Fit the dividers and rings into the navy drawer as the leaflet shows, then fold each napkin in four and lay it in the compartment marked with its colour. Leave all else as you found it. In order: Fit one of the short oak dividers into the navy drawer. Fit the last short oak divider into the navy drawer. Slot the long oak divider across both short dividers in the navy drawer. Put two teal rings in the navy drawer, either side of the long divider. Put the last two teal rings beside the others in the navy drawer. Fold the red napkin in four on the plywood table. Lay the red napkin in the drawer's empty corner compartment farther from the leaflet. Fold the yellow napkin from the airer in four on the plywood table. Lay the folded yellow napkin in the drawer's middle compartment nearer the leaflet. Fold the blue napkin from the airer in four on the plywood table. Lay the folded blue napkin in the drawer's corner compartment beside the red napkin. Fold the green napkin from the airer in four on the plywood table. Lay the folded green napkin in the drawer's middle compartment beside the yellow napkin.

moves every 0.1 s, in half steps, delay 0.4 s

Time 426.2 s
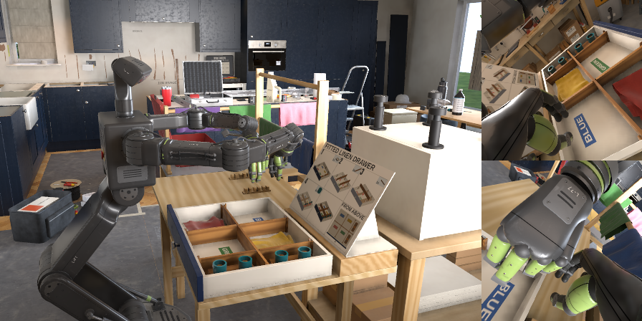C516 R536630655500600501469499595025t515527625i524567626m506567625r490540566l479539560e496589579 L513630647501600498468502595024t515473624i524434625m506433625r490459566l479461559e452586722

hold
hold
hold
hold
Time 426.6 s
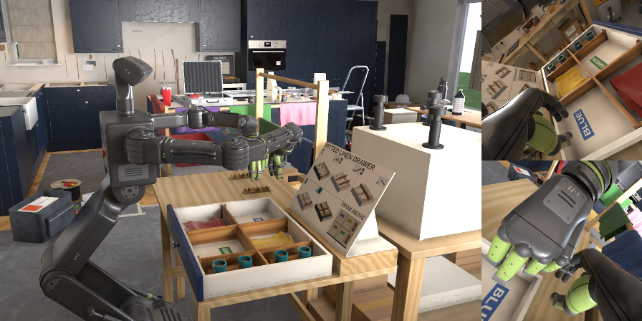C516 R536630656500600502469498595025t515527625i524567626m506567625r490540566l479539560e496589580 L513630648501600498468502595024t515473624i524434625m506433625r490459566l479461559e452586723

R498496502500504500500t500494500i500507500m500506500 L497496510500496500500t500507500i500492500m500493500
R499490504500508500500t500490500i500511500m500510500 L497490523500494500500t500511500i500489500m500489500
R499484504502512500500m500509500 L497484535498490498500
R499480504502514500500 L496482543498488498500i500495500
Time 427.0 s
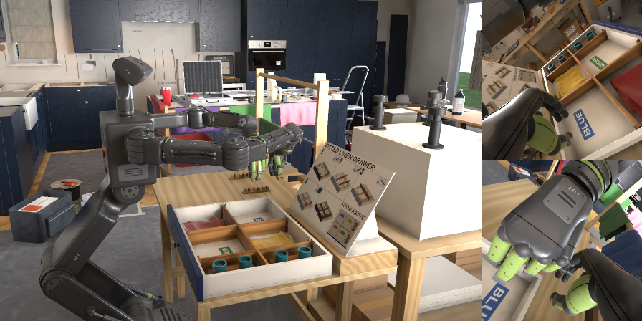C516 R536630656500600502469498595025t515527625i524567626m506567625r490540566l479539560e496589580 L513630648500600498468502595025t515473624i524434625m506433625r490459566l479461559e452586723

R501476506502518500500 L495478553498484498500
R501472510504520499500 L495474561498482498500
R501470510504522499500 L496470571498480498500e467478555
R499466510504524499500 L495466576498478498500e463476556
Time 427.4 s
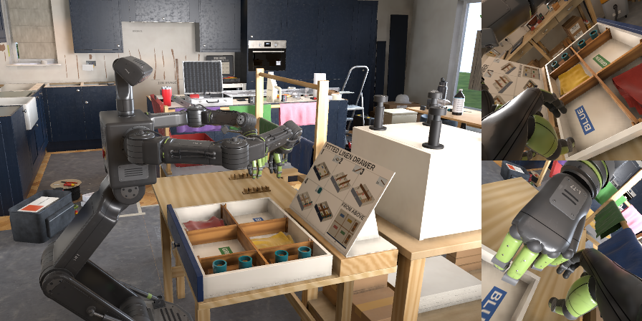C516 R537627657500600503476497597044t514517625i524577626m506577625r490540566l479539560e496587578 L513627655501600498462503592045t514483624i524423625m506423625r490459566l479461559e449585729

R499464508504526499500 L495466576498478498500e463480552
R501466508502528500500 L495466576496478499500e462480548
R501464510502526500500 L497466575496478501500
R501466510504526501500 L497466575498478500500
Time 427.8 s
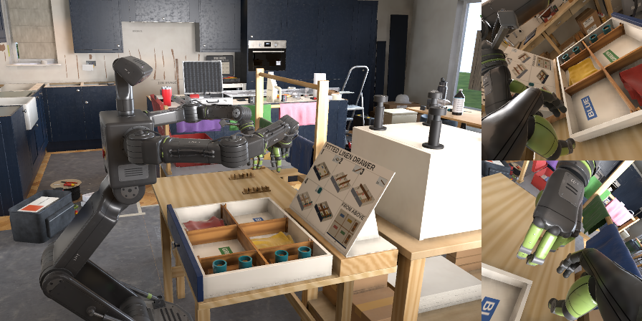C516 R537621659500600505493495600045t514517625i524578626m506577625r490540566l479539560e495584576 L513620669503600496448505586046t514484624i524423625m506422625r490459566l479461559e442581740

R501466510506526499500 L498466571498478498500
R503468508504526499500 L501468566497476496500
R503468510504528497500e495474495 L508470557497472494500
R508470511505530495500e493470493 L515472546497470494500
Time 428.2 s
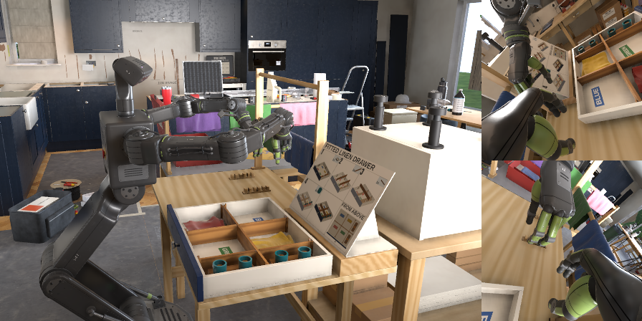C516 R538613661501600507513493599045t514517625i524578626m506577625r490540566l479539560e494580574 L512613686505600494435507576046t514484624i524423625m506422625r490459566l479461559e434577750

R510470511507530495500 L520472540497468494500
R510472511507530495500 L523472537499466492500
R510472511507530495500 L523472535499466490500
R510472511507532495500 L523472533497466490500
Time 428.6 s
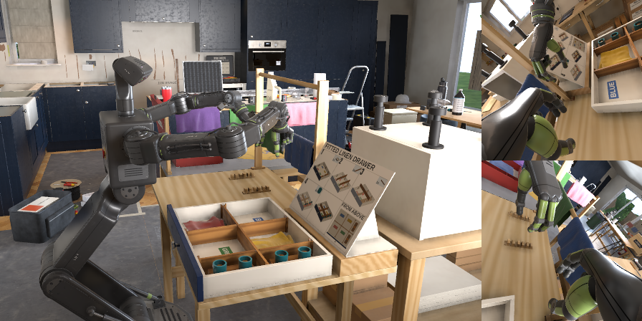C516 R540606663505599510533489594045t514517625i524578626m506577625r490540566l479539560e493575572 L514606698509599494422511561046t514484624i524423625m506422625r490459566l479461559e428574755

R510472511507532495500 L523472533497466492500e493472497
R510472513507530495500 L525472535499466492500e493470495
R510474513505530495500 L525472535499466492500
R510472511505532493500 L523474533499466492500
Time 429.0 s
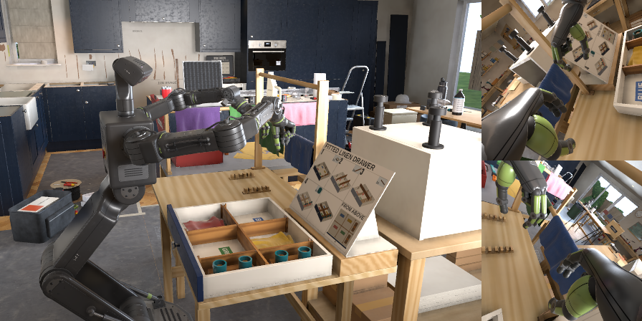C516 R543600666511598514553483583045t514517625i524578626m506577625r490540566l479539560e492571572 L520600706517598495410518539046t514484624i524423625m506422625r490459566l479461559e425570756

R510472511507532493500 L523474533497468492500
R510474513507530495500 L525472533497468490500
R518478514505530495500e498476529 L531478532499468492500
R526484514505528495500e501480536 L537484531501470492500
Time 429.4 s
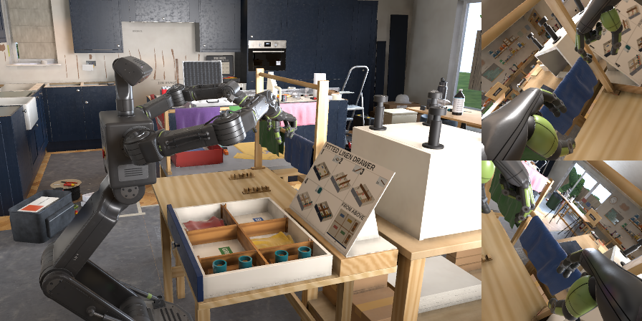C516 R546594668518597515570477568045t514517625i524578626m506577625r490540566l479539560e492566575 L526594714523597498404523515046t514484624i524423625m506422625r490459566l479461559e425564755

R545494516505524495500e504492540 L550494527501476492500
R559506516503518493500 L562504524501480494500
R561512516501514494500 L561512520501484496500
R555510514501512496500 L555512516501488494500e537506460
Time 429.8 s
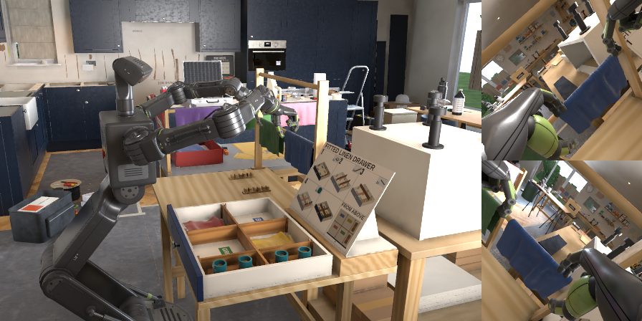C516 R550589671525596515582471550045t514517625i524578626m506577625r490540566l479539560e491561581 L533589721529596503405529492046t514484624i524423625m506422625r490459566l479461559e428562751

R542508512501510496500 L542508512501492494500
R532506510501508496500 L532504510501494496500
R521504507 L521504505502496498500
R513504504502502498500 L514504502500496498500
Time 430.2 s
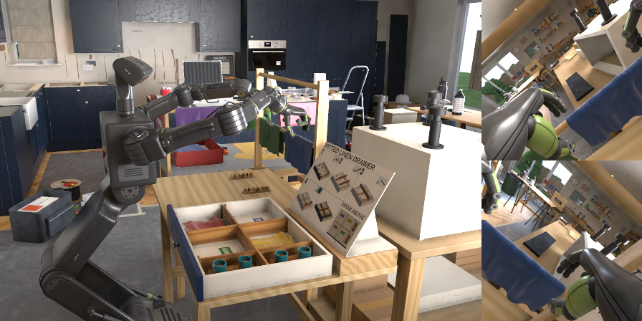C516 R563590675529595513586468540045t514517625i524578626m506577625r490540566l479539560e493563591 L546590726531595507407532480046t514484624i524423625m506422625r490459566l479461559e436563743

R504502501
L500502500
hold
hold
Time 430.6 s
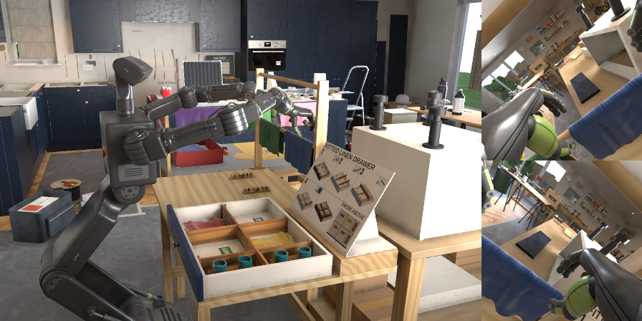C516 R569591677531594513587466536045t514517625i524578626m506577625r490540566l479539560e494564596 L552591727533594508409534477046t514484624i524423625m506422625r490459566l479461559e440565738

R502510500 L500510500
R504520501 L504520499
R507530503 L506528501
R508534503 L508534501
R508536503 L510536501
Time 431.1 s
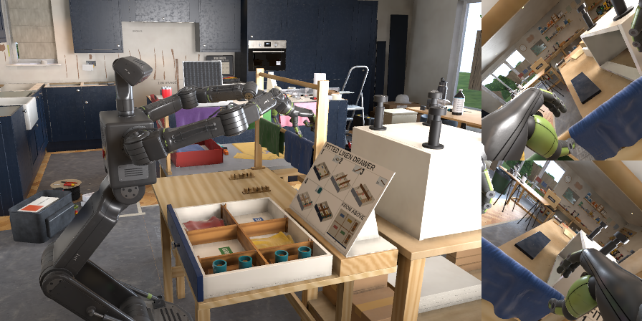C516 R569592677532594513587466536045t514517625i524578626m506577625r490540566l479539560e494565596 L553592728533594508409534477046t514484624i524423625m506422625r490459566l479461559e440565738

R507534505 L510534501
R507528503e501506508 L506528501
R504520501 L504520499
R500508502 L500510500
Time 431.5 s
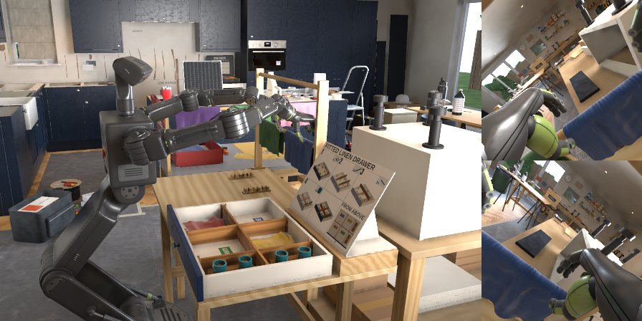C516 R572599678531594513587466536045t514517625i524578626m506577625r490540566l479539560e495568597 L555599728533594508409534477046t514484624i524423625m506422625r490459566l479461559e442569737

R498504500
hold
hold
hold
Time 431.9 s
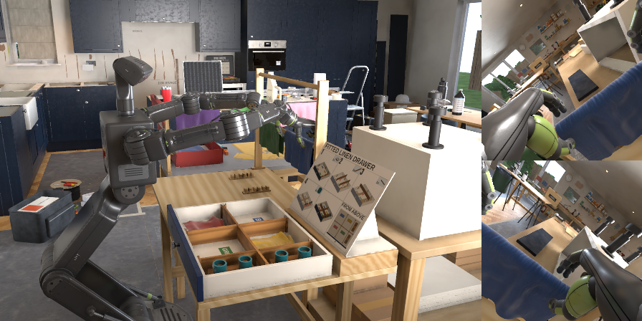C516 R573603678532594513587466536045t514517625i524578626m506577625r490540566l479539560e495569598 L556603728533594508409534477046t514484624i524423625m506422625r490459566l479461559e443571736

hold
R498500498
hold
R498500498 L498502498
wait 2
Rt501507500i500495500m500495500 Lt501493500i500505500m500504500
hold
Rt500507500i500494500m500495500 Lm500504500
Rt500505500i500494500m500495500 Lt500496500i500504500m500504500
Rt500505500i500494500m500495500 Lt500496500i500504500m500504500
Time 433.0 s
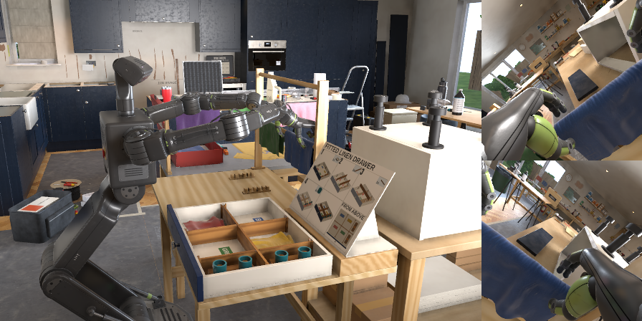C516 R573603678532594513587466536043t515518625i524577626m506576625r490540566l479539560e495569598 L556603728533594508409534477044t515483624i524424625m506423625r490459566l479461559e443571736

Rt500505500i500494500m500495500 Li500504500m500504500
Rt500505500i500494500m500495500 Lt500496500i500504500m500504500
Rt500505500i500494500m500495500 Lt500496500i500504500m500504500
Rt500505500i500494500m500495500 Lt500496500i500504500m500504500
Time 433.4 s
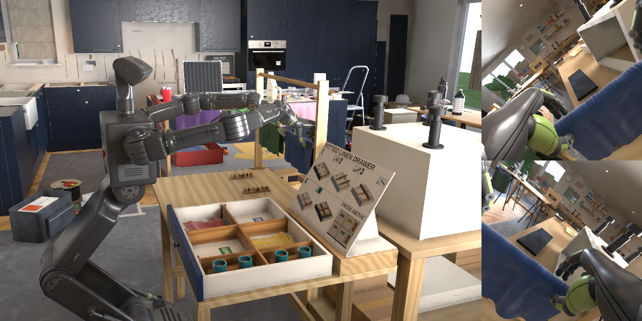C516 R573603678532594513587466536027t515526625i524568626m506569625r490540566l479539560e495569598 L556603728533594508409534477031t515476624i524430625m506429625r490459566l479461559e443571736

Rt500507499i500492499m500495500 Lt500496500i500504500m500504500
Rt500504499i500493499m500494500 Lt499496500i500505500m500504500
Ri499496499m500493499 Lt499496500i500506500m500504500
Rt500506499i499494499m500497499 Lt500494499i499502499m500505500
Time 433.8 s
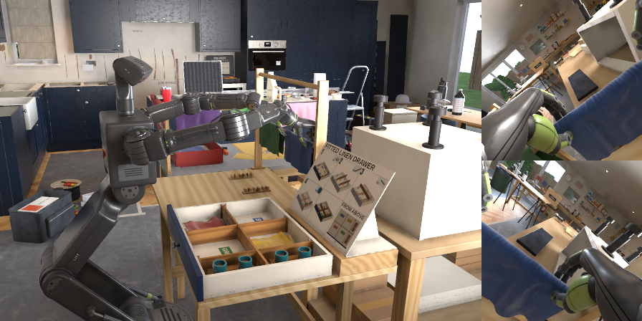C516 R573602678532594513587466536019t515529626i524564627m506563626r490540566l479539560e495569598 L556603728533594508409534477021t516471624i524434626m506434625r490459566l479461559e443571736

Rt500513497i498492497m500495497r500500499l500500499 Lt500493499i499502499m500505500
Rt501519495i498489497m500492496r500500497l500500497 Lt500497499m500506499
Rt502523492i497486495m499489495 Lt500492498i500506499m500504498r500500499
Ri498486496r500500497l501500497 Lt501485495i499509498m500508496r500500497l500499498
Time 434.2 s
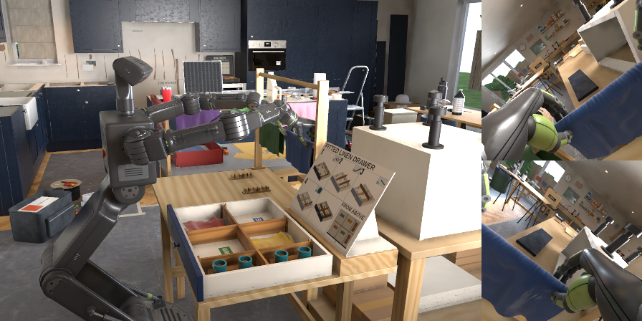C516 R573602678532594513587465536019t515529626i525563627m506562627r490540566l479539560e495569598 L557602728533594508409534477020t515470625i524435626m506436626r490459566l479461559e443571736

Rr500500497l501501498 Lt502480493i498512497m499510495l501500497
Rr500500497l501501498 Li498512497r500500497l501499497
Rm500490496r500500497l500500498 Lr500500497l501499498
Rr500500497l500500498 Ll501499498
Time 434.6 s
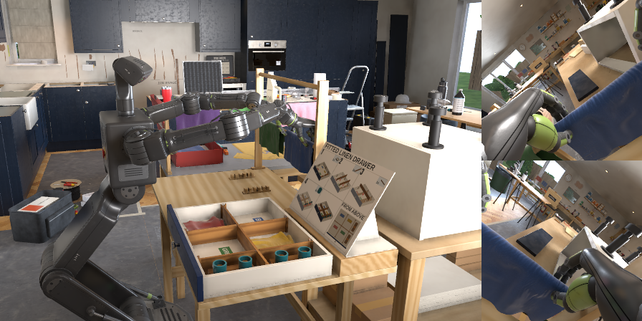C516 R573602678532594513587466536018t515529625i524562626m506562626r490540563l479539557e495569598 L557602728533594508409534477019t515470625i524435626m507436626r490459565l479461559e443571736

Rl500500498 Lr500500497l500500498
R498500500r499501498l500501498 L498502500l500500498
Lr500500497l500500498
Rr500501499l500501499 Ll500499498
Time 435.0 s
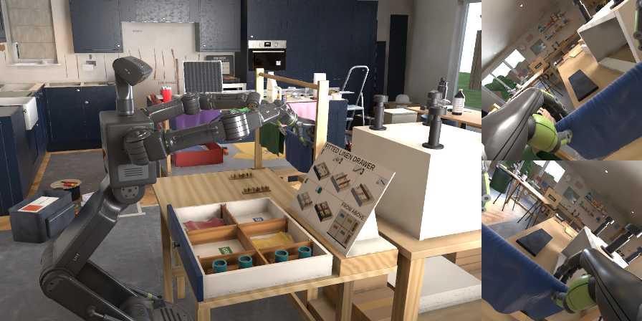C516 R573602678532594513587465536018t515529625i525562627m507562626r491540559l479540553e495569598 L556602728533594508409534477018t516468624i524435626m506436625r490459561l479460555e443571736

Rr500501499l500501499 Lr499499498
Ll500499499
Rr500501499 Lr500499499l500499499
Rr500501499 Lr500499499
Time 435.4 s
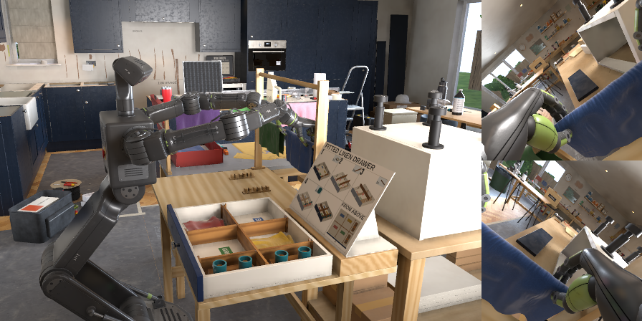C516 R573602678532594513587466536018t515529625i525562627m507562626r490541557l479541552e495569598 L557602728533594508409534477018t516469624i524435626m506436625r491459558l479460553e443571736

hold
Rr499502499 Lr500499499
hold
hold
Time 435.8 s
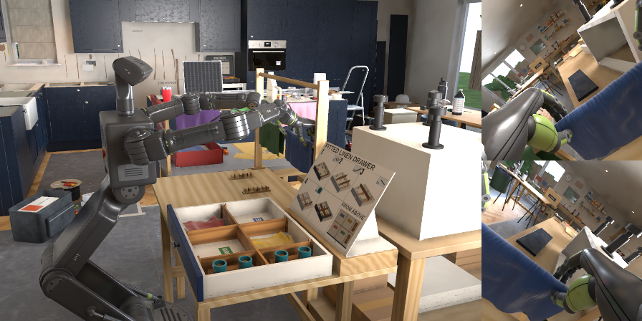C516 R573602678532594513587466536018t515529625i525562627m507562626r490542556l478542551e495569598 L557602728533594508409534477018t516469624i524435626m506436625r490458557l478458551e443571736

hold
hold
hold
R496502501 L496500499
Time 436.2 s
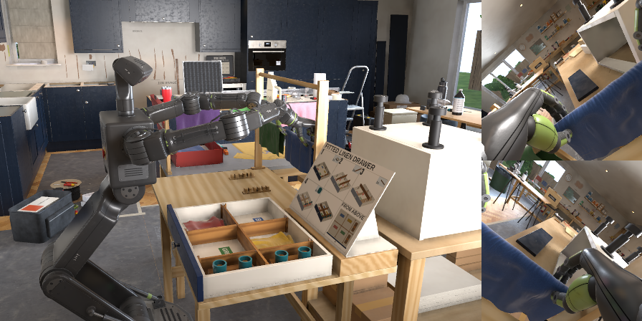C516 R573602678532594513587466536017t515529625i525562627m507562626r490543556l478542551e495569598 L557602728533594508409534477018t516469624i524435626m506436625r490457556l478458551e443571736

Rt501520494i497488496m499491496 Lt501484495i499510497m500508497
R494500499t501519495i498489497m499492497 L496498499t500486496m500507498
R494498499t501517495m499493497 Lt500487497i499509498
Rt501516496i498490497 L494496499m500506498
R496500499t501512497i498492497m500495498 L494496499t500488497i499508498
R498502498t500508498i499494498m500497499r500499501l500500501 L496498499
Rr500499502l500499501 L498502500t500494498i499506498m500503499r500500501
R500504498l501499502 L498500500m500503499l500501501
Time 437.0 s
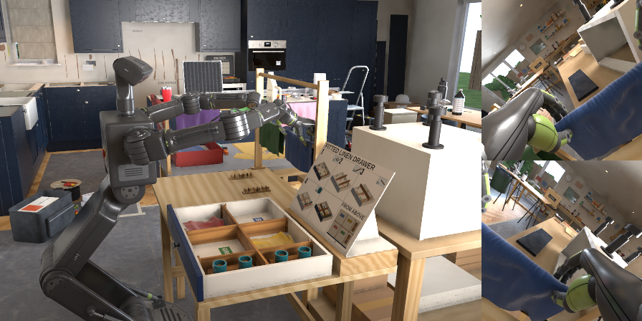C516 R572601678532594513587465536014t515532625i524561627m506560625r490543556l478542551e495569597 L556602728533594508409534476017t516468625i524435626m506437626r490457556l478458551e443571736

R498502498 L498500500502500500500r500500502
R498500498r500500501 L498500498t500495499
L498500498t500495498m500502499r499500500
R496498499t500503499i499497499 L498500498r499500499l501499499
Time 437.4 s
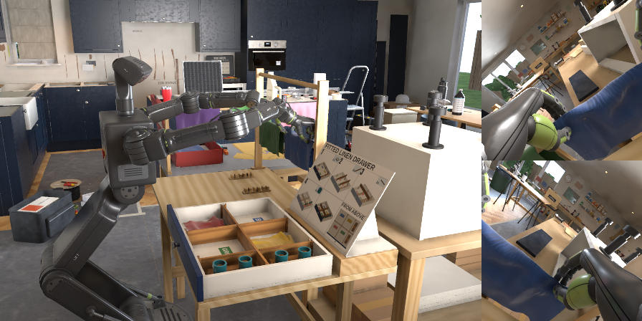C516 R572600678532594514587465536003t516539623i524557625m506558624r490542557l478541552e495568597 L556600728533594508409534476011t516464624i524438625m506439625r490457557l478458551e443570737

Rt500504499i499496499m500497499r500500499l500500499 L498498498t500496499r500499498
R498498500r500501498l500501498 Lt500498500m500501500l500499499
R498498500 L496498499
R496498501t501504499 Li500502500m500501500
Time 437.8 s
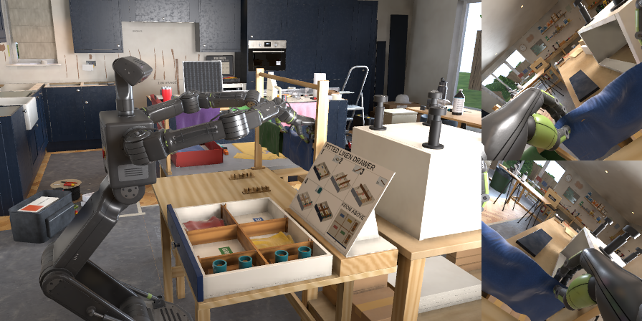C516 R572600678532594513587466536003t515540623i524556625m506558624r490542558l479541553e495568597 L555600728533594509409534477005t516461622i523441625m506441624r490458558l478459552e443570737

Rr500500499 L498498500t500498500
L498498500
R498498498 Li500502499m500501500
L496498499t500498499i500503499m500502500
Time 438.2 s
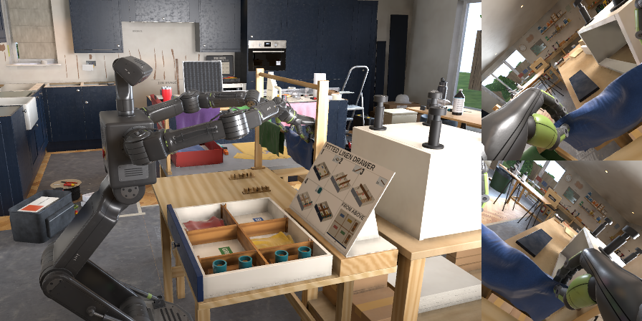C516 R572599678532594513587466536000t515540623i523554625m506557624r490543557l478542551e495568597 L555599728533594509409534477002t515459622i523442625m506442624r490457556l478458551e442570737

Ri500497499
hold
hold
hold
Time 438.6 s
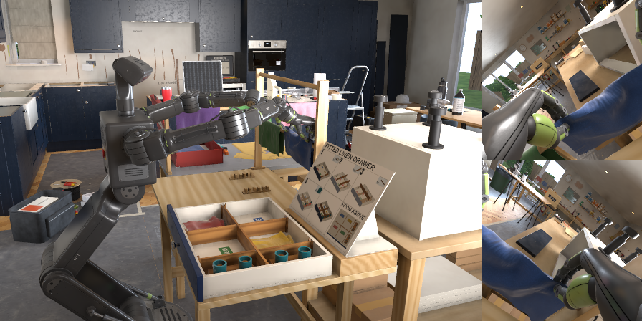C516 R572599678532594513587466536000t515541623i523554625m506557624r490543556l478542551e495568597 L555599728533594509409534477001t515458623i523443624m506443624r490457556l478458551e442569737

hold
hold
hold
hold
